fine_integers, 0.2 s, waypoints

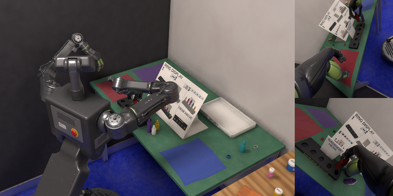R 417 -34 154, 11 -2 -99, 98 -19 11, 20, tips 15 30 124, 24 65 125, 6 65 125, -10 43 57, -22 41 51. L 484 341 207, -2 0 -100, -39 92 0, 36, tips 14 -22 124, 21 -72 125, 4 -73 125, -10 -38 59, -21 -38 54. Base. Camera -847 -1016 1347, 66 47 -59, 58 -81 1
41686,-3436,15359,23533,19461,1094,1974,1500,3014,12385,2404,6506,12521,646,6469,12465,-996,4252,5682,-2172,4139,5126,48444,34111,20696,6272,-30622,-27,3594,1396,-2161,12395,2106,-7236,12518,406,-7275,12502,-952,-3762,5926,-2102,-3767,5450,0,0,0

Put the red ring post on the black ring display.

42782,327,14756,23439,19543,1342,510,1599,3904,12184,2306,6007,12416,643,6076,12365,-996,4352,5582,-2133,4138,5123,48454,34078,20704,6269,-30620,-7,3546,1399,-2099,12369,2074,-7204,12512,409,-7281,12498,-967,-3792,5901,-2053,-3757,5457,1,6,3
